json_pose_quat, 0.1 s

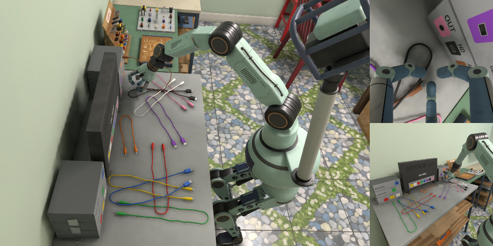R 578 -329 27, 52 -5 -85, 35 -90 26, 22, tips 0 -19 133, 16 9 132, -17 10 132. Base. Camera 481 931 1123, -9 -68 -73, -100 4 9
{"arm": {"position": [0.578, -0.329, 0.027], "rotation": [0.083, 0.939, 0.210, 0.259], "gripper": 0.022, "thumb": [0.000, -0.019, 0.133], "index": [0.016, 0.009, 0.132], "middle": [-0.017, 0.010, 0.132]}, "base": [0.000, 0.000, 0.000]}

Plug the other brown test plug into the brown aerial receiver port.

{"arm": {"position": [0.587, -0.328, 0.012], "rotation": [0.082, 0.938, 0.212, 0.261], "index": [0.017, 0.010, 0.132]}}
